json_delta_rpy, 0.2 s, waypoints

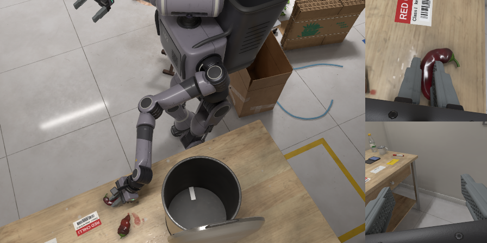R 427 -225 371, 88 46 -15, 47 -87 13, 94. L 601 465 21, 67 0 -75, -1 -100 0, 18. Camera 501 892 1320, -21 -44 -87, -91 42 1

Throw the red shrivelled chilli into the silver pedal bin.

{"left": {"rotation": {"roll": 0.0, "pitch": 0.0, "yaw": -0.1}, "grip": 0.00}}
